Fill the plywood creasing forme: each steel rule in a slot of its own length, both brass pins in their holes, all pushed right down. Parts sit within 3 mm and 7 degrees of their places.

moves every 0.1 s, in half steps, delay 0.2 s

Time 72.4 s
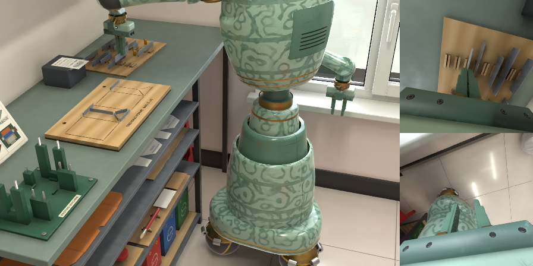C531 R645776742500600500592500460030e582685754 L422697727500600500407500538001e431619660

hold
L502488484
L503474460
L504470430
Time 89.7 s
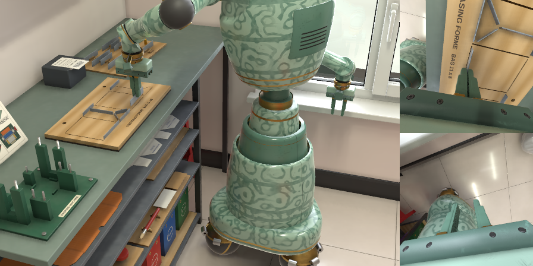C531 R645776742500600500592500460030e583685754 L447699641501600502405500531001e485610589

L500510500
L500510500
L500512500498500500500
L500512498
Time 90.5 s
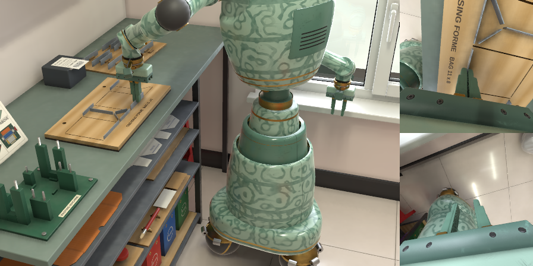C531 R645776742500600500592500460030e583685754 L446704641501600500405501531001e481611591

L500508500e498508500
L500506500
hold
L500500500
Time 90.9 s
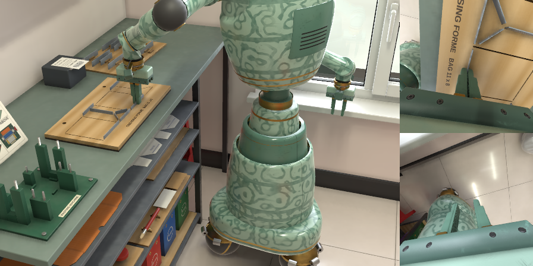C531 R645776742500600500592500461030e583685754 L446706641500600499405501531001e480612591

hold
hold
hold
hold
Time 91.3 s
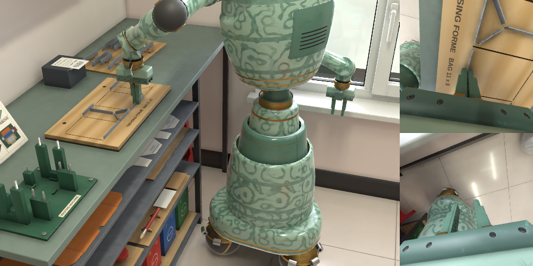C531 R645776742500600500592500460030e583685754 L446706641501600499405501531001e480612591

hold
L500500500500500500511
L502500500
hold
L502484500
L500464502
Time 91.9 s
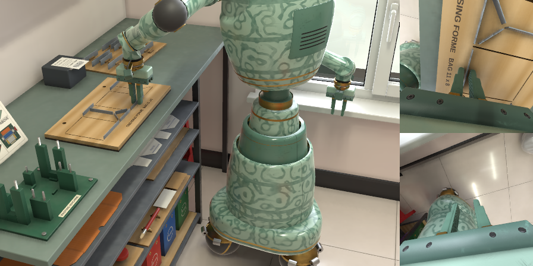C531 R645776742500600500592500460030e583685754 L446706641501600499405501531012e480612591

L497454532
L494454570e454496519
L490464598500502500500e425508536
L491476608e409512550
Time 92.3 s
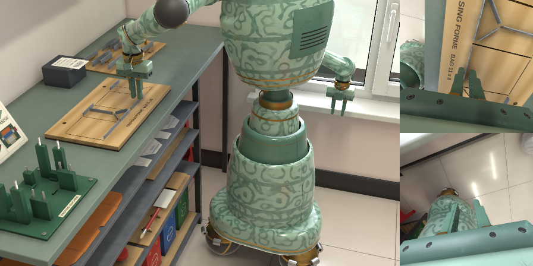C531 R645776742500600500592500460030e583685754 L446699645500600499405501531012e477610592

L493484610502502500500e404514566
L493488612502502500500e406516574
L493492610
L495494610500502500500
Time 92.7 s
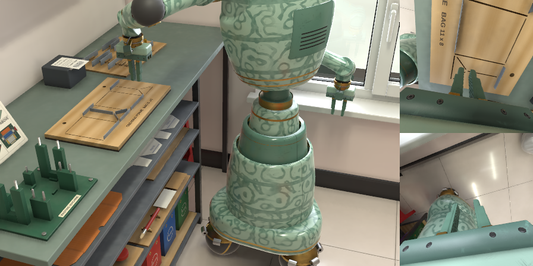C531 R645776742500600500592500460030e583685754 L444694667500600499405501533012e457613605

L497496610
L497498612502502500500
L497498612502504500500
L499498610
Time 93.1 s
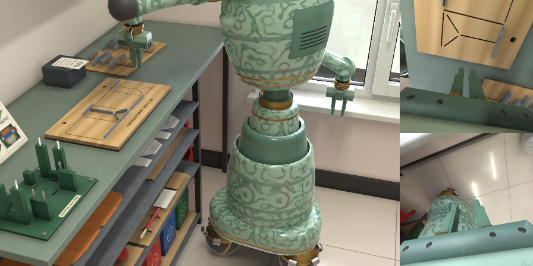C531 R645776742500600500592500460030e583685754 L442693691500600499406501534012e441615626

L499498610
L501500612502502502500e473504613
L501502612e481500612
L501502610
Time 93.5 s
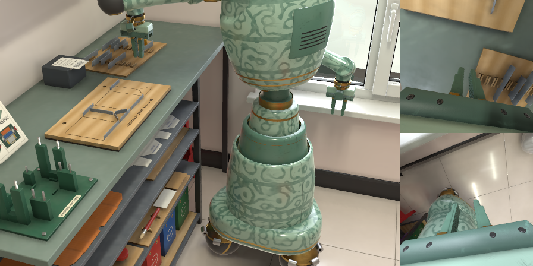C531 R645776742500600500592500460030e583685754 L441693711501600499406501535012e434617643

L503504610502502500500
L503506610
L505512608502502500500
L504518606
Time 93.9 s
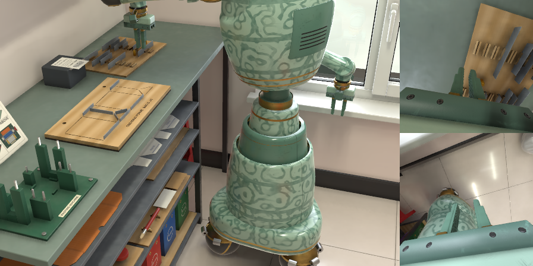C531 R644776742500600500592500460030e583685754 L442694737500600499407500536012e431619672

L504524584502502502500
L501526556
L499520526
L498510508
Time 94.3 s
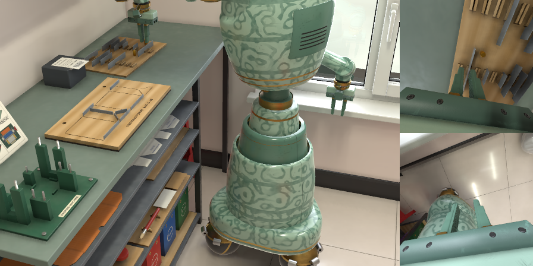C531 R645776742500600500592500460030e583685754 L442698756500600499407501537012e435621688

hold
hold
hold
hold
